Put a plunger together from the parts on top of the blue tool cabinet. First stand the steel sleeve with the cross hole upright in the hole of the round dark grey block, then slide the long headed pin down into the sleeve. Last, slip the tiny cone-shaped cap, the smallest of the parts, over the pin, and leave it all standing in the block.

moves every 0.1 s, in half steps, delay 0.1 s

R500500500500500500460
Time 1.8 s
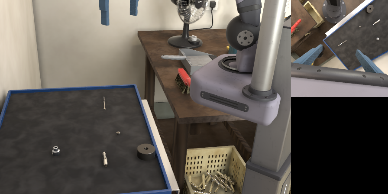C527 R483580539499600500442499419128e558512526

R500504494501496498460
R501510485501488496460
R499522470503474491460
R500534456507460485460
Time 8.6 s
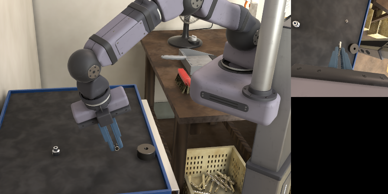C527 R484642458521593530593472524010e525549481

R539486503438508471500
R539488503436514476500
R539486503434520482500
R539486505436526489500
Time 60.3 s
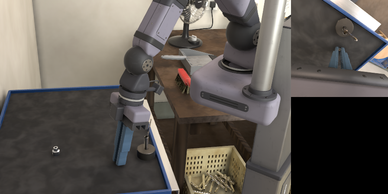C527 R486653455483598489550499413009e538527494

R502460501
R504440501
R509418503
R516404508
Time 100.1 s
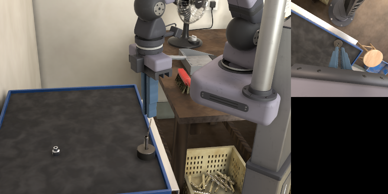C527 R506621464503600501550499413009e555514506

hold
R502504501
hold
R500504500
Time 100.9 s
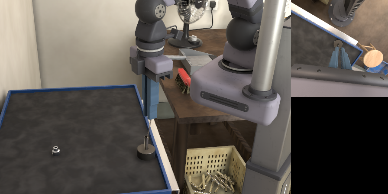C527 R506623465503600501550499413009e555514506

hold
hold
R500502500
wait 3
R500498500
R500494500
R500494500
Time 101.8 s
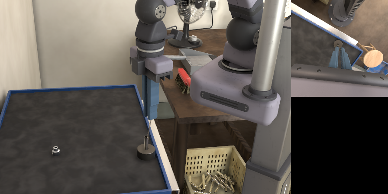C527 R506623465503600501550499413009e555514506

hold
hold
R500502500
hold
R500504500
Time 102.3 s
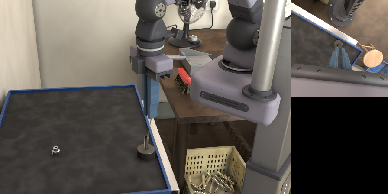C527 R506622465503600501550499413009e555514506

hold
hold
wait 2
R499500502
hold
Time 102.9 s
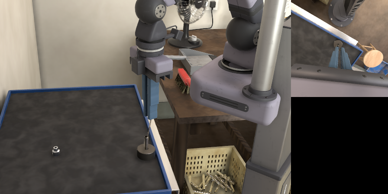C527 R506623465503600501550499413009e555514506

R500502500
R500504500
R502504501
R500504500
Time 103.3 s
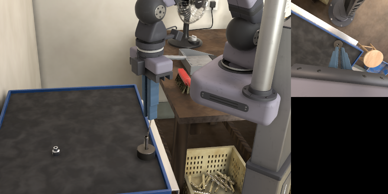C527 R506623465503600501550499413009e555515506

R500504500
R500500500
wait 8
R500502500
hold
R500504500
hold
R500500500
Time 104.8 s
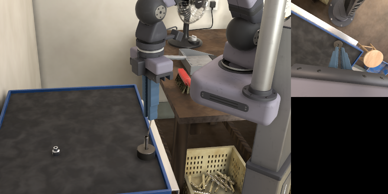C527 R506623465503600501550499413009e555515506

hold
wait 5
R500496500
R498488499
R498480499
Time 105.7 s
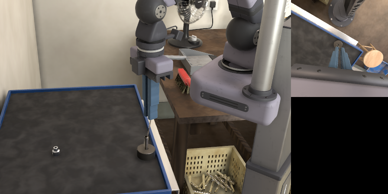C527 R506623465503600501550499413009e555514506

R499478497
R499484497
R500492500
R500496500
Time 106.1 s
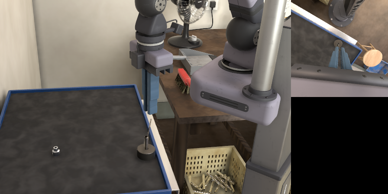C527 R506619465503600501550499413009e556514507

hold
hold
hold
R500504500
R500508500
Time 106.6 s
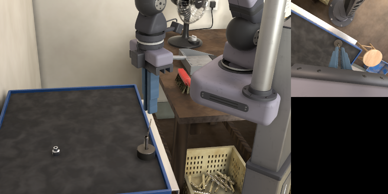C527 R506618464503600501550499413009e557514507

R500510500
R500512500
R500512500
R500510500
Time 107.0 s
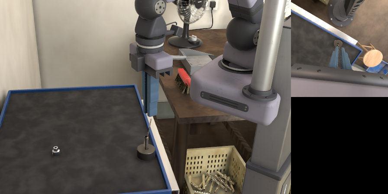C527 R506621465503600501550499413009e556514507

R500508500
R500506500
R500504500
hold
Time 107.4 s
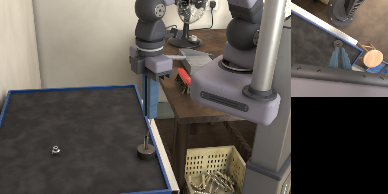C527 R506622464503600501550499413009e555514506

R499502502
hold
hold
hold
R503500499
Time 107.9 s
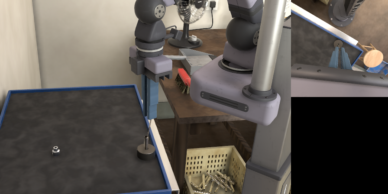C527 R506623465503600501550499413009e555515506

hold
R502500501
hold
hold
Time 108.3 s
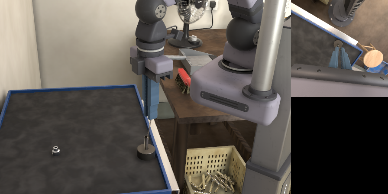C527 R506623465503600501550499413009e555514506

hold
hold
hold
hold
hold
R498502499
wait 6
R500502500
R500504500
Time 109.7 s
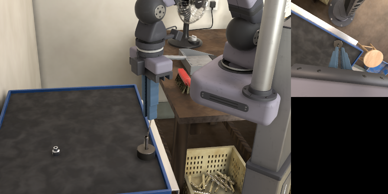C527 R506623465503600501550499413009e555515506

R500504500
R500504500
R500506500
R500498500
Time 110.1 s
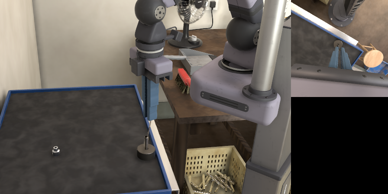C527 R506624465503600501550499413009e555515506

hold
hold
hold
hold
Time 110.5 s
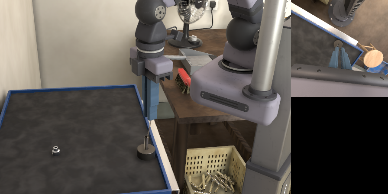C527 R506623465503600501550499413009e555515506

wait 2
R500502500
R500504500
R500504500
R500504500
R500504500
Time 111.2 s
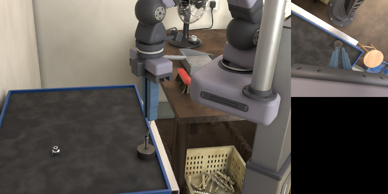C527 R506624465503600501550499413009e555515506

R500504500
hold
R499504502
R499508502
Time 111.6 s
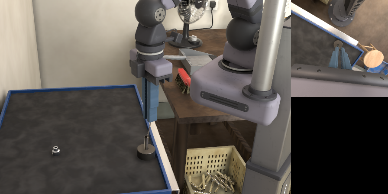C527 R506625465503600501550499413009e554515506

R497510501
R498510499
R498510499
R498510499
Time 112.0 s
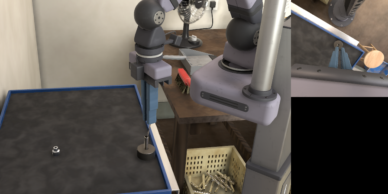C527 R506627465503600501550499413009e553515505

R497510501
R497510501
R497510501
R497512501
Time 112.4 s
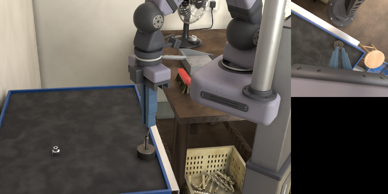C527 R505629465503600501550499413009e552516504

R497512501
R497510501
R498510499
R498510499
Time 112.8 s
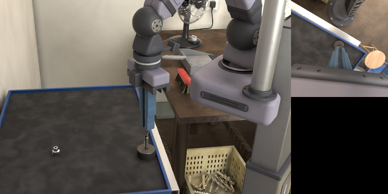C527 R505631465503600501550499413009e551517503

R497510501
R497510501
R497510501
R498510499
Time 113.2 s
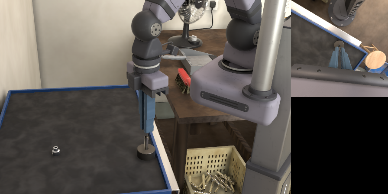C527 R504634465503600501550499413009e550517502

R498510499
hold
hold
hold
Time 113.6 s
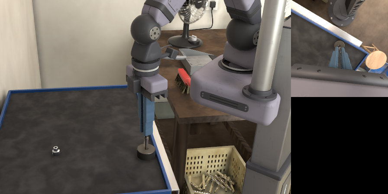C527 R504636465503600501550499413009e549518502

R500500500
R500504500
R498508499
R497508501
R497506501
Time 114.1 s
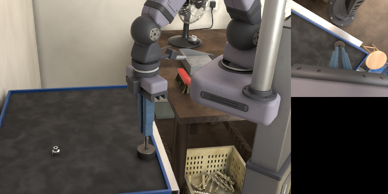C527 R504636465503600501550499413009e548518501

R500506500
hold
R500504500
R500504500
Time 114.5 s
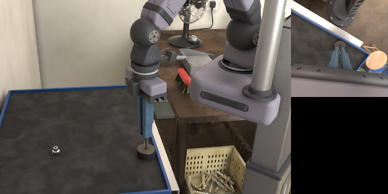C527 R503638465503600501550499413009e548519501

R500504500
R500504500
R500504500
R500504500
